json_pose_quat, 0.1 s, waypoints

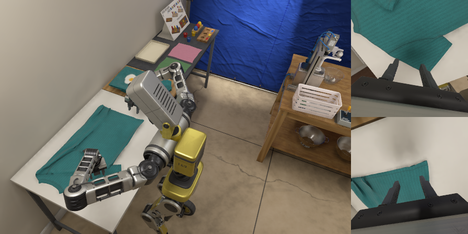R 458 -308 103, 8 0 -100, -100 -1 -8, 52. L 373 218 113, 9 -3 -100, -64 -77 -3, 55. Base. Camera -282 736 1385, 26 -63 -73, -91 -42 4
{"right": {"position": [0.458, -0.308, 0.103], "rotation": [0.029, -0.709, 0.704, -0.029], "gripper": 0.052}, "left": {"position": [0.373, 0.218, 0.113], "rotation": [0.002, -0.940, 0.339, -0.045], "gripper": 0.055}, "base": [0.000, 0.000, 0.000]}

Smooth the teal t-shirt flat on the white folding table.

{"right": {"position": [0.439, -0.308, 0.091], "rotation": [0.021, -0.709, 0.704, -0.019]}, "left": {"position": [0.339, 0.207, 0.098], "rotation": [0.003, -0.885, 0.464, -0.031]}}
